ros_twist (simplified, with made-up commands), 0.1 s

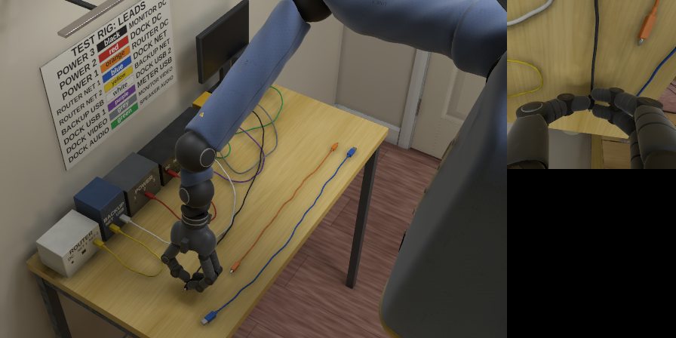R 655 53 36, -3 23 -97, -99 -14 0, 1, tips 0 -14 158, 15 9 160, -15 12 162. Base. Camera -13 810 1370, 39 -61 -69, -84 -55 0

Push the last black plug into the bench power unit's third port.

twist: {linear: {x: 0.000, y: 0.000, z: 0.000}, angular: {x: 0.00, y: 0.00, z: 0.00}}
gripper: {position: 0.000}
thumb: {thumb_x: 0.000, thumb_y: 0.000, thumb_z: 0.000}
index: {index_x: 0.000, index_y: 0.000, index_z: 0.000}
middle: {middle_x: 0.000, middle_y: 0.000, middle_z: 0.000}
cmd_vel: {linear: {x: 0.000, y: 0.000}, angular: {z: 0.00}}
